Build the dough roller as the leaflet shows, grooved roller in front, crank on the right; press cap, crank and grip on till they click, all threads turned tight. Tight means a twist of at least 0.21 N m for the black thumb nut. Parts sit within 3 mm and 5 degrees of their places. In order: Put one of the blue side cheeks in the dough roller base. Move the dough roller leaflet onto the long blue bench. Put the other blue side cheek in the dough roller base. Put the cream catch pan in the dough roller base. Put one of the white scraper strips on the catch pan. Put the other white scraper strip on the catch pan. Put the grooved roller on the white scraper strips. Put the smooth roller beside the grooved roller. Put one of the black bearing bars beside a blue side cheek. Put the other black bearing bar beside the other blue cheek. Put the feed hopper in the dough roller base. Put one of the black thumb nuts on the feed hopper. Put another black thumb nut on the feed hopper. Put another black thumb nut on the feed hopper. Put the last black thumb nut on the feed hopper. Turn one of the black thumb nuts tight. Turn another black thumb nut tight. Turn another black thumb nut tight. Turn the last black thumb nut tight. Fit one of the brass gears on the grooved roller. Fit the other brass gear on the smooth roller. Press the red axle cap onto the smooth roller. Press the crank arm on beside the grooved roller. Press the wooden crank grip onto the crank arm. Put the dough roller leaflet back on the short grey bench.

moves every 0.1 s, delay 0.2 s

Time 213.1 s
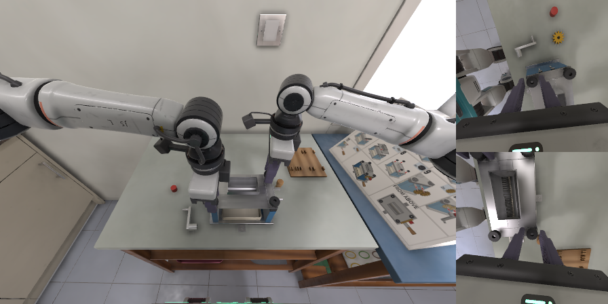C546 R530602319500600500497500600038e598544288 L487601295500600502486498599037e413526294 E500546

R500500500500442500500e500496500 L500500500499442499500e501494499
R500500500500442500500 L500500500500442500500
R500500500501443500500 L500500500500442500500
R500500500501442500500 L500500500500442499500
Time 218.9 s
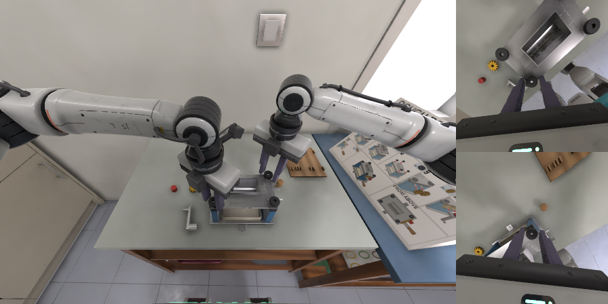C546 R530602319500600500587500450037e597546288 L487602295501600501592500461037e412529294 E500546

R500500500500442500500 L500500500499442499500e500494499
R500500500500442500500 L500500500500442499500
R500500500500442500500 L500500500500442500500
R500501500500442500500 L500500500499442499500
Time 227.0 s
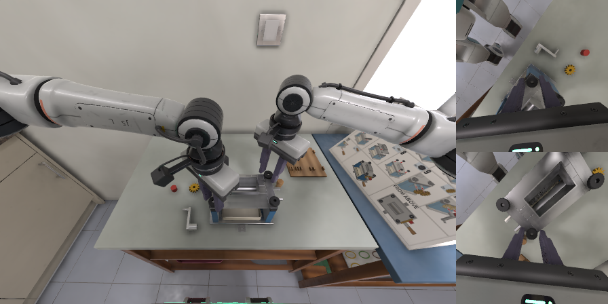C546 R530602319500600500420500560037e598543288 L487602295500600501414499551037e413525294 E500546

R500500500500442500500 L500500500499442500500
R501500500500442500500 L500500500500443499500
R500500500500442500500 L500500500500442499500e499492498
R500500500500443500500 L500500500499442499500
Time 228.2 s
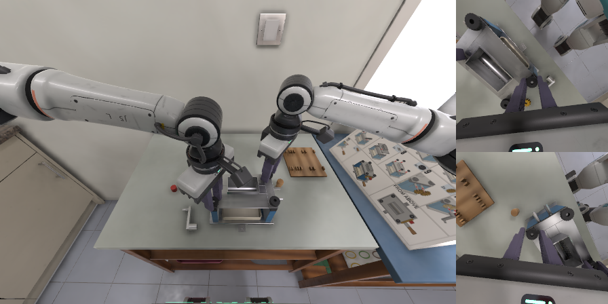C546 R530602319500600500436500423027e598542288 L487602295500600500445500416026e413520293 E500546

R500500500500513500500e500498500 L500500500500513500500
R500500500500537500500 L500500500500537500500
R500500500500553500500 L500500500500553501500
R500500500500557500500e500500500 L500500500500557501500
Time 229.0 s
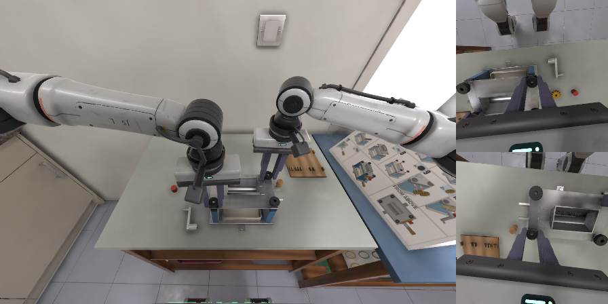C546 R530603319500600500404500527027e598544288 L487602295500600501401500516026e413524294 E500546

R500500500500558500500 L500499500501558501500
R500500500500558500500e500501500 L500499500501558501500
R500500500500558500500 L501499500501558501500
R500500500500558500500 L501499500501558501500e501500500
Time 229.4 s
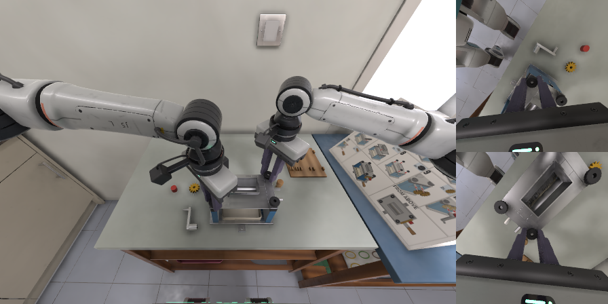C546 R530603319500600500461500592027e598544288 L487602295500600501450499587026e412527294 E500546

R500500500500558500500e500501500 L501499500501558501500
R500500500500558500500 L501499500501558501500
R500500500500558500500 L501499500501558501500
R500500500500558500500e500501500 L501499500501558500500
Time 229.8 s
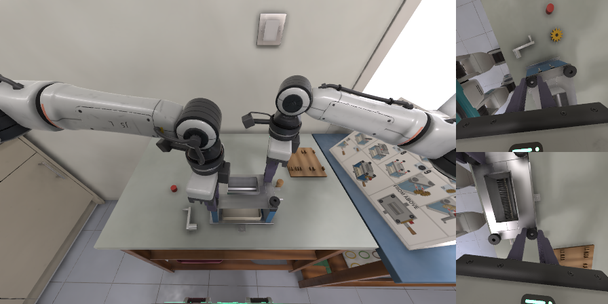C546 R530603319500600500547500588027e598545288 L487602295500600501536499593026e412527294 E500546

R500500500500558500500 L501499500501558500500
R500500500500558500500 L501499500501558500500
R500500500500558500500 L501499500501558500500
R500500500500558500500e501500500 L501499500501558500500e499500500
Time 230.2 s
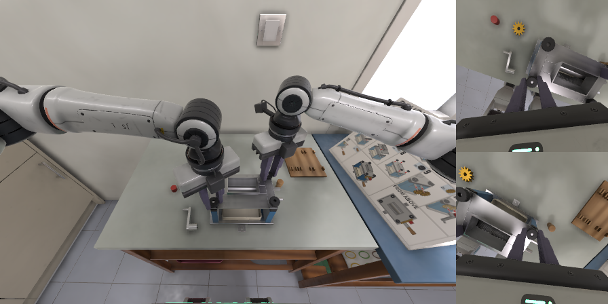C546 R530602319500600500598500519027e597546288 L487602295501600501595499530026e412529294 E500546

R500500500500558500500 L501499500501558500500
R500499500500558500500 L501499499500558500500
R500499500500558500500 L500499499500558500500
R500499500500558500500e500501500 L500499499500558501500
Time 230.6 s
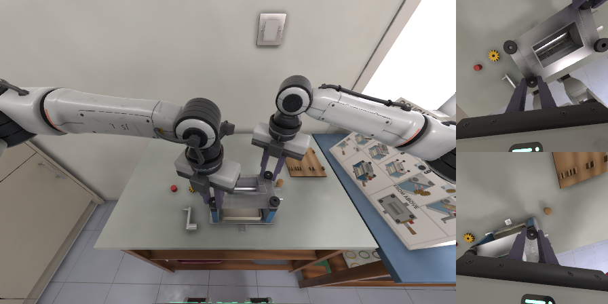C546 R530602319500600500576500435027e597546288 L487602295501600501583499445026e412530294 E500546

R500499500500545500500 L500499499501545501500
R500499500500522500500 L500499500501522500500
hold
hold
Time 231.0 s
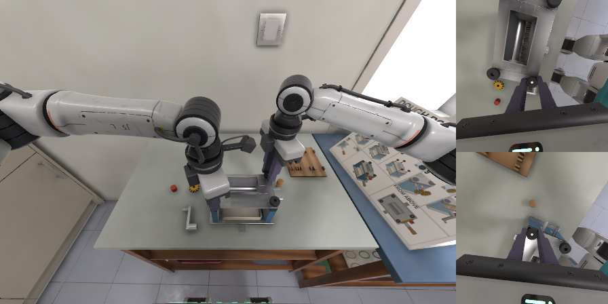C546 R530602319500600500523500403027e597547288 L487602295501600500534500406026e411531294 E500546

R500499500500499500510 L500499500500499500511
hold
R500499500500500500500
hold
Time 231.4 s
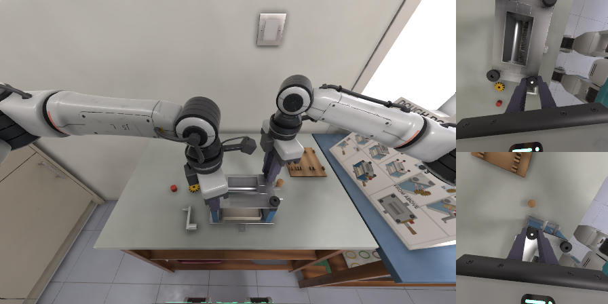C546 R530602319500600500523500403027e597547288 L487602295501600500534500406026e411531294 E500546

hold
hold
R500501499500496500500 L500500500500496500500
R500501499500475500500 L500500500500476500500e502496500
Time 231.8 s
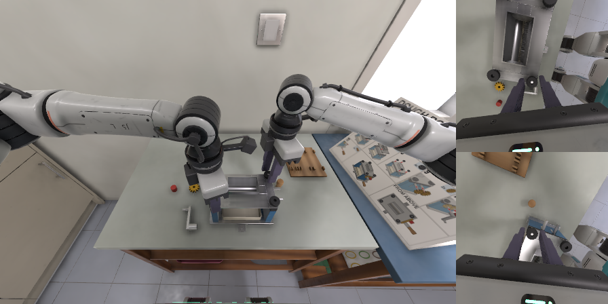C546 R530602319500600500523500403037e597547288 L487602295501600500534500406037e411531294 E500546

R500500500500453500500 L500500500500454500500
R500500500500444500500 L500500500500444500500
R500500500500442500500 L500500500499442499500
R500500500500442500500e500495500 L500500500499442499500e500496499
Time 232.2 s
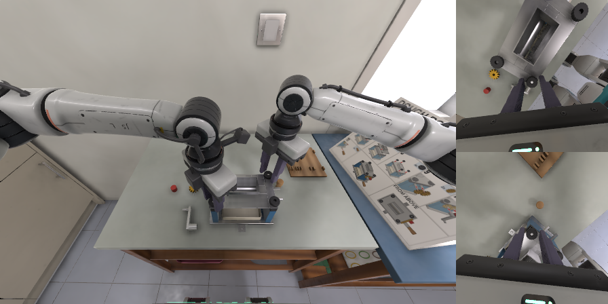C546 R530602319500600500573500432037e597546288 L487602295501600501581500441037e412530294 E500546

R500500500500442500500 L500500500500442499500
R500500500500442500500 L500500500500442500500
R500500500500442500500 L500501500499442499500
R500500500500442500500 L500500500500442499500e499494499
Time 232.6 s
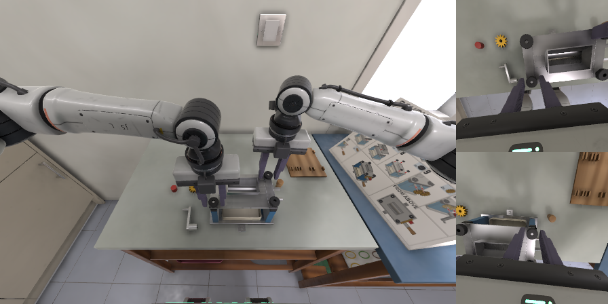C546 R530602319500600500599500515037e598545288 L487602296501600502597499526037e412529294 E500546

R500500500501442500500e501495500 L499500500500442500500
R501500500501442500500 L500500500499442500500
R501500500500442500500 L501500500500442499500
R500501500500443499500 L500500500500442499500
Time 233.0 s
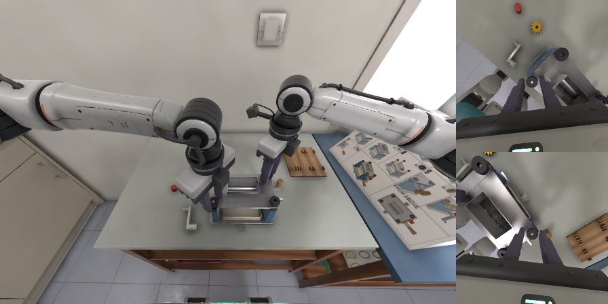C546 R530602319500600500550500586037e598544288 L487602296500600502540499592037e412527294 E500546

R499500500500443500500 L500500500500442499500
R500500500500442500500e501495500 L500500500500442499500
R500500500500442500500 L500500500500442499500
R500500500500442500500 L500500500500442500500
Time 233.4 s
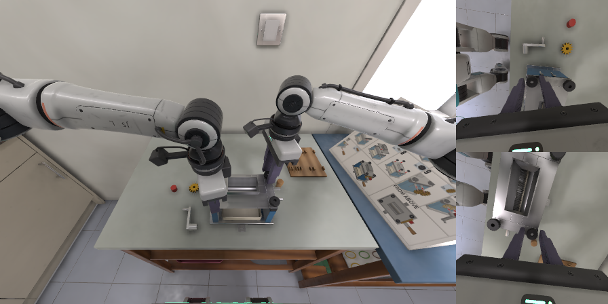C546 R530602319500600500465500594037e598543288 L487602295500600502454499589037e413526294 E500546

R500500500500442500500 L499500500499442500500e503494500
R500500500500442500500 L500500499500442499500
R500500500501442500500 L500500499500442499500
R500501500500442500500 L500500500500442499500
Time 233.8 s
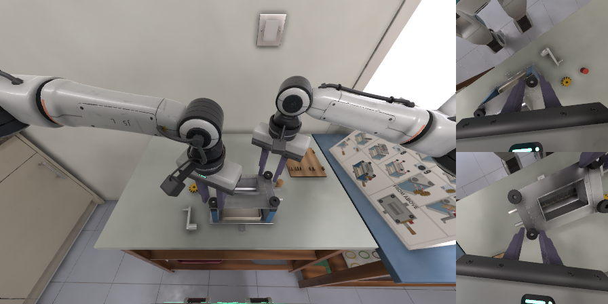C546 R530603319500600500405500531037e598543288 L487602295500600501402499519037e413524294 E500546

R500500501500442500500 L500500501500442500500e501493499
R500500500500442500500 L500500500499443500500
R500500500500446500500e501495500 L500500500499447499500
R500500500500467500500 L500500500500467500500
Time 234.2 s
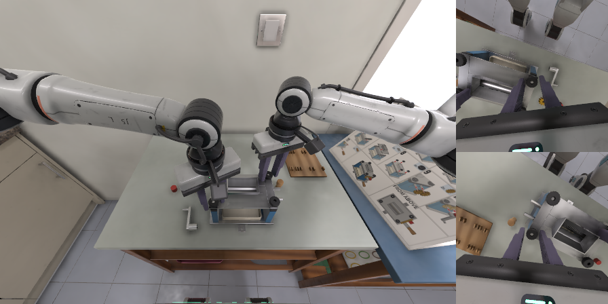C546 R530603319500600500416500445037e598543288 L487602295500600500423500436037e413522293 E500546

R500499500500489500463 L500500499500488500463
L500500500500498500500
hold
hold
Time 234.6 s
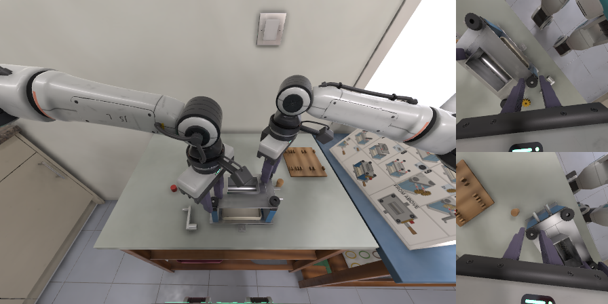C546 R530602319500600500436500423037e598541288 L487602295500600500446500416037e413521293 E500546

hold
hold
R500501500500504500500 L500500500500504500500
R500501500500523500500 L500500500500524500500
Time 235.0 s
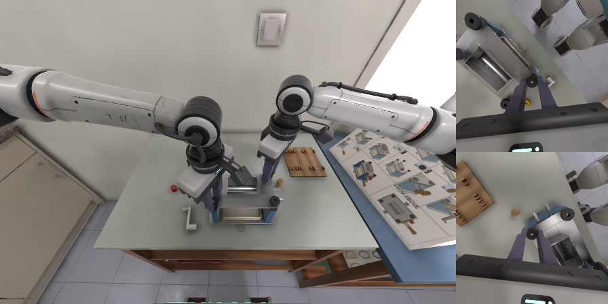C546 R530602319500600500436500423026e598541288 L487602295500600500446500416027e413521293 E500546

R500501500500544501500 L500500500500544501500
R500500500500553501500 L500500500500553501500e501501501
R500500500500555501500 L500500500501555501500
R500500500500555501500 L500500500501555501500
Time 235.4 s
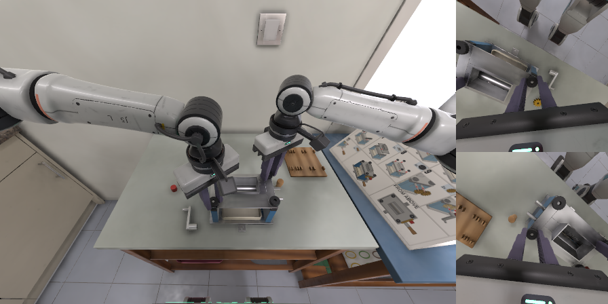C546 R530602319500600500405500469026e598542288 L487602295500600500409500458027e413522293 E500546

R500500500500555501500 L500500500500555501500
R500500500500555501500e500499500 L500500500500555501500
R500500500500555500500 L500500500501554501500
R500500500500555500500 L500500500501554501500
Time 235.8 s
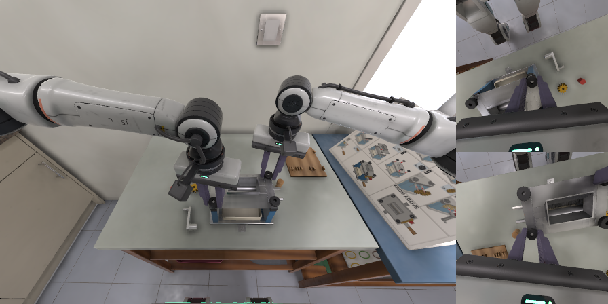C546 R530602319500600500414500551026e598542288 L487602295500600501409500541027e413525293 E500546

R500500500501555500500 L500500500501555501500e503501501
R500500500501555500500 L500500500501555501500
R500500500500554500500 L500500500501555501500
R500500500500554500500 L500500500502555501500
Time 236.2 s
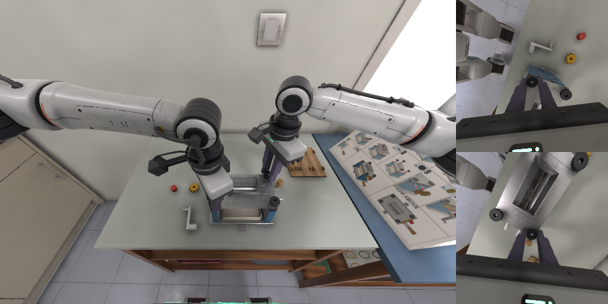C546 R530603319500600500481500598026e598544288 L487602295501600501469500595027e412527294 E500546

R500500500501555500500 L500500500502555501500
R500500500501555500500e501499500 L500500500501555501500e500499500
R500500500500555500500 L501500500501555500500
R500500500500555500500 L501500500501555500500
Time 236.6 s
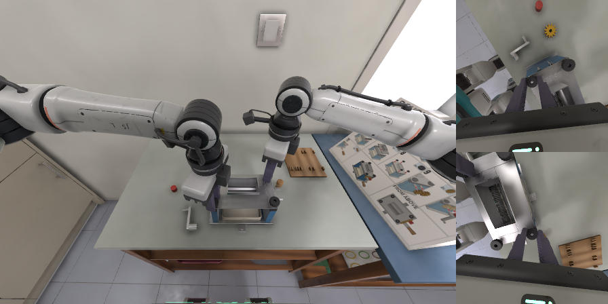C546 R530602319500600500560500580026e598544288 L487602295501600501551499586027e412528294 E500546

R500500500500555500500 L501500500501555500500
R500500500500555500500 L501500500501555500500
R500500500500555500500e500500500 L501500500501555500500
R500500500500556500500 L501500500501555500500
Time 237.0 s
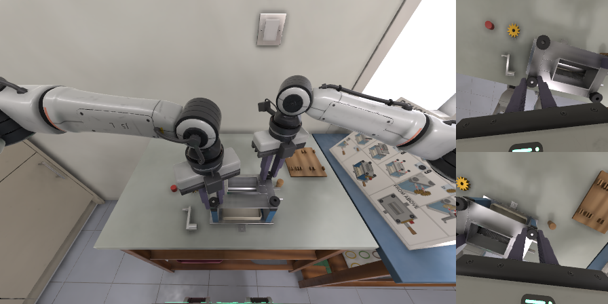C546 R530602319500600500600500509026e598546288 L487602295501600501598499520027e412529294 E500546

R500500500500553500500 L501500500501552500500
R500500500500534500500 L501500500500533500500e500498500
L501500500500512500500
R500500500500503500500
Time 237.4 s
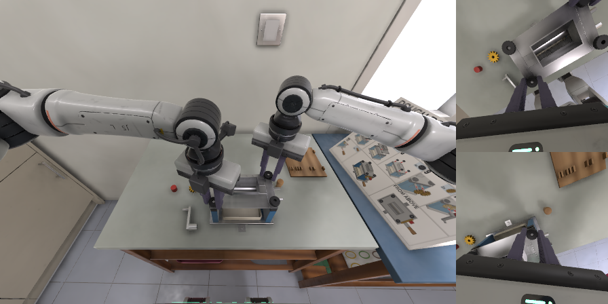C546 R530603319500600500582500443027e597546288 L487602295501600501589500454026e412530294 E500546

hold
hold
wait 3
R500501500
hold
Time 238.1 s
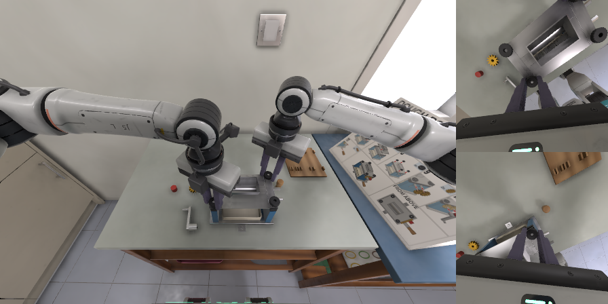C546 R530603319500600500581500442027e597546288 L487602295501600501588500452026e412530294 E500546

hold
R500501500500508500500
R500501500500515500500
R500501500500511500500
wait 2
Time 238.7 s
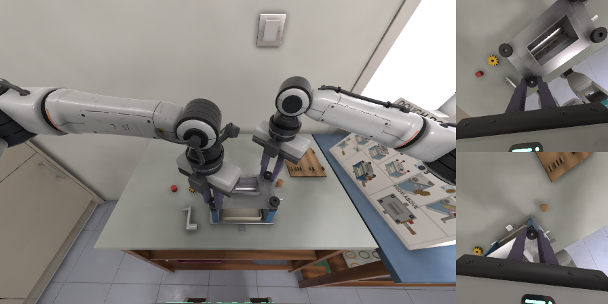C546 R530603319500600500573500431026e597547288 L487602295501600501588500452026e412530294 E500546

R500501500500508500500
R500501500500515500500
R501501500500511500500
hold
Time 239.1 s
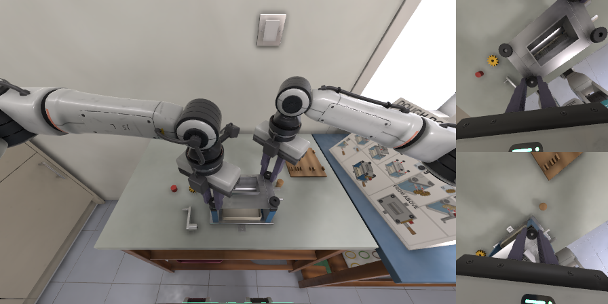C546 R530603319500600500565500424026e597547288 L487602295501600501588500452026e412530294 E500546

R501501501500503500500
hold
R501501500500503500511 L501500500500501499511
hold
hold
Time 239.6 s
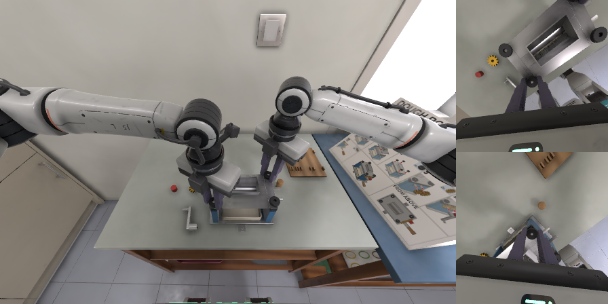C546 R530603319500600500564500423026e597547288 L487602295501600501588500452026e412530294 E500546

hold
R500499501
L499500500
R500498500 L499498500
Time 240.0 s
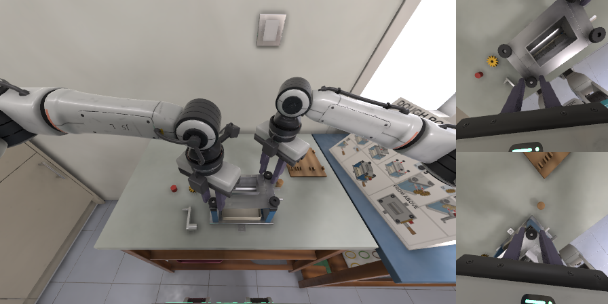C546 R530603319500600500562500422037e597547288 L488602295501600501587499452037e412530294 E500546

R500489500 L500489500
R500481500 L500482500
R500486499 L499487500
L499495500
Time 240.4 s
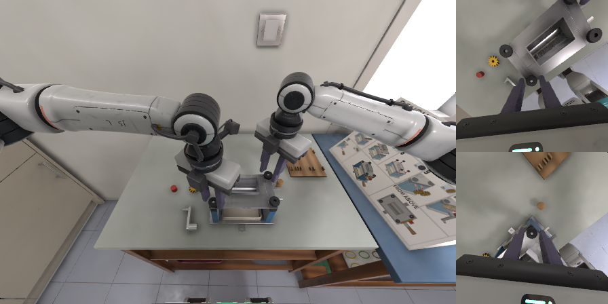C546 R530598319500600500562500421037e597545289 L487598295502600501587499451037e411528294 E500546

hold
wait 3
L501501500
L501502500
hold
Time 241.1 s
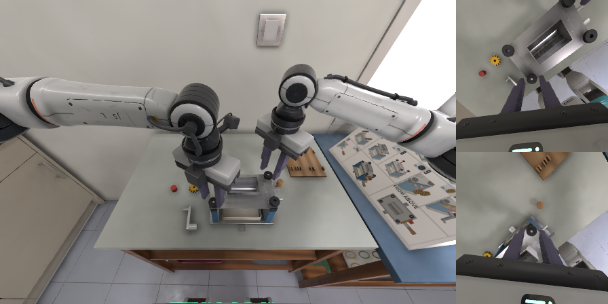C546 R530597319500600500562500421037e597545289 L487597295502600501587499451037e411527293 E500546

hold
hold
R500498500500495500500 L500495499500495500500
R500496499500489500500 L500489496500489500500
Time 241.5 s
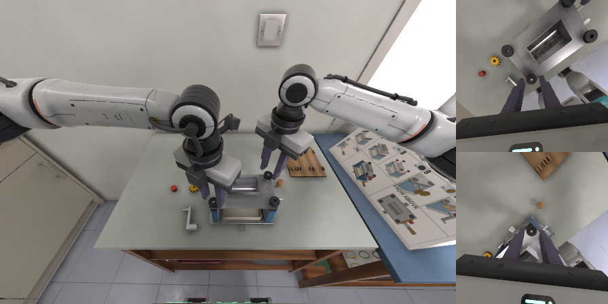C546 R530597319500600500562500421037e597545289 L488597295502600501587499451037e411527293 E500546

R500494497500478500500e501494500 L500481492500478500500
R500493496500466500500e501494500 L500473489499466500500
R500494496500460500500e501494500 L500470486499460500500
R500495495500457500500 L500469485500457500500
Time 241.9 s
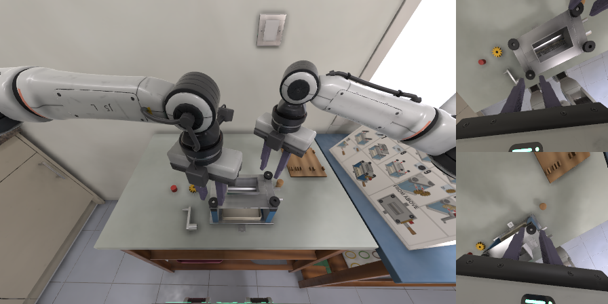C546 R530595318500600500584500446037e597543289 L488589292501600501599499483037e412522293 E500546

R500495494500456500500 L500469485500456500500e501471492
R500496494500456500500e502492499 L500469485499456499500e500470490
R500497494500456500500e503488499 L500469485499455499500e500472489
R500497493500456500500e503492499 L500469486499455500500e501471487
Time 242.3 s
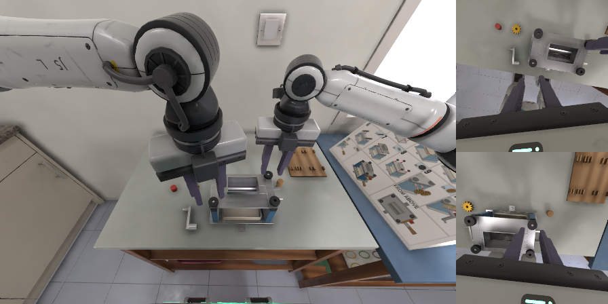C546 R530593315500600500599500511037e598540288 L488575285501600502588498548037e412510289 E500546

R500498493500455500500e502496499 L500469487499456500500
R501498493500455499500e502499499 L500468488499456500500
R500498493500456499500 L500467490499456500500
R500499493500456500500 L500468493500456500500
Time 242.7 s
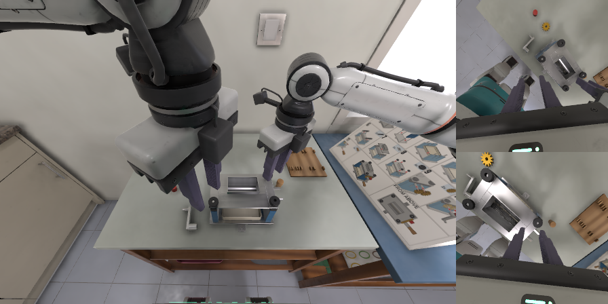C546 R530591312500600500570500571037e600537288 L488560280500600502537498593037e412496282 E500546

R500499493500456500500 L500473501500456500500
R500499493500456500500 L500480510500456499500e501481483
R500500493500456500500 L499494519500456499500e501486488
R500500493500456500500 L500507525500456500500e503493495
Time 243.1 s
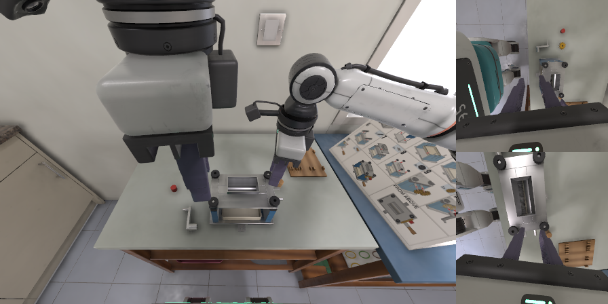C546 R530591309500600500509500600037e600539287 L488548280500600501470499595037e413486274 E500546

R500500493500456500500 L500516527499456500500e506496499
R500500493500456500500 L500522526500456500500
R500500492500456500500 L500525524501456500500
R500501492500456499500 L500526522501456500500
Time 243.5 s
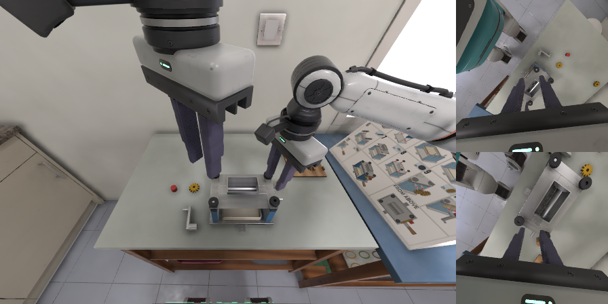C546 R530591306500600500444499583037e601539287 L487555291499600500416499555037e415484273 E500546

R500501493500455499500 L500526522500456500500
R499501493500455500500 L500527521500456500500e511498501
R500501493500456500500e501500499 L500528520501456500500
R500501493500456500500e501499499 L500528519501456500500
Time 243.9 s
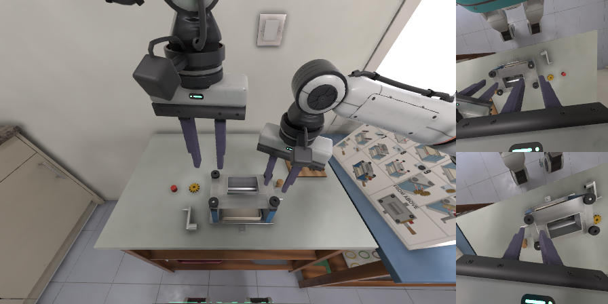C546 R530591302500600500404500529037e601541286 L487567301499600499401499490037e420484275 E500546

R500501493500456500500e503492498 L500528518501456500500
R500501493499456500500e504489497 L500529519501456500500e509500502
R500502493499456500500e503496498 L500529519500456500500e517502507
R500503493500456500500e502502499 L500529518500457500500e515507511
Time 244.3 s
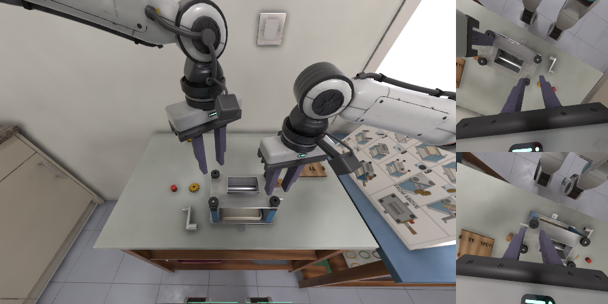C546 R530591299500600500408500462037e602537286 L487579309500600499430499429037e426484276 E500546

R500505494500459500500e502504499 L501529517501459500500e510512513
R500507495500464500500 L500527515501463500500e511511510
R500507497500474500500 L500520511500475500500e511506506
R500506498500485500500 L500512506500486500500e507504503
